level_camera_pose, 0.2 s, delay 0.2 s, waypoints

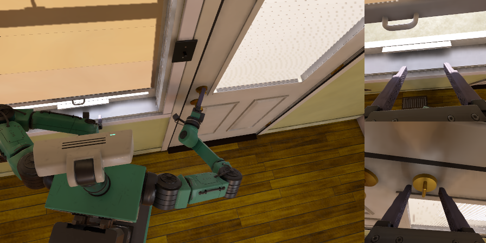R 260 1115 579, 30 -2 95, -3 -100 -1, 60. L -248 1205 459, -15 71 69, 98 0 21, 80. Camera 2117, 14 92 36, 99 -15 0
R565779395530498595497400499060 L438801365485571569598500521080

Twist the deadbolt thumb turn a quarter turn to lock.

R563779384530498595497400499080
